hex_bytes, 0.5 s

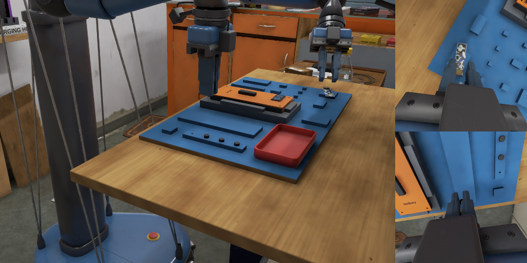R 26 216 705, 0 100 0, -50 -1 -86, 7. L 338 242 916, -10 81 -58, -98 0 18, 21. Base. Camera 296, 1 40 92, 100 -2 0

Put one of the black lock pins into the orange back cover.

6F841E856800800800FFF800800800800800800C7A800800800
